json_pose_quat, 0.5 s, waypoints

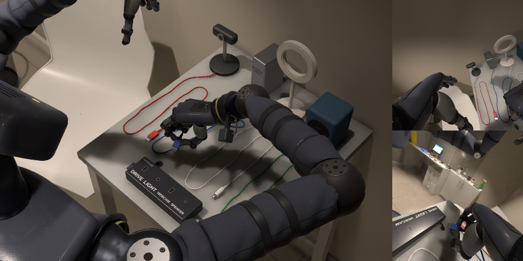R 476 -50 76, -18 29 -94, -7 95 30, 4, tips 18 33 107, 18 59 109, 6 45 62, -10 42 55, -22 42 50. L 546 59 337, 0 0 -100, -100 0 0, 96, tips 15 12 123, 21 -106 124, 4 -106 125, -13 -107 122, -28 -104 102. Camera -234 -465 1090, 57 30 -77, 43 -90 -2
{"right": {"position": [0.476, -0.050, 0.076], "rotation": [0.082, 0.047, -0.984, -0.151], "gripper": 0.004, "thumb": [0.018, 0.033, 0.107], "index": [0.018, 0.059, 0.109], "middle": [0.006, 0.045, 0.062], "ring": [-0.010, 0.042, 0.055], "little": [-0.022, 0.042, 0.050]}, "left": {"position": [0.546, 0.059, 0.337], "rotation": [0.000, 0.707, -0.707, 0.000], "gripper": 0.096, "thumb": [0.015, 0.012, 0.123], "index": [0.021, -0.106, 0.124], "middle": [0.004, -0.106, 0.125], "ring": [-0.013, -0.107, 0.122], "little": [-0.028, -0.104, 0.102]}}

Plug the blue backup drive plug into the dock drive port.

{"right": {"position": [0.441, -0.021, 0.091], "rotation": [-0.145, 0.294, -0.915, -0.237], "gripper": 0.000, "thumb": [0.020, 0.054, 0.094], "index": [0.023, 0.038, 0.094], "middle": [0.006, 0.044, 0.062], "ring": [-0.011, 0.044, 0.055], "little": [-0.022, 0.042, 0.051]}}
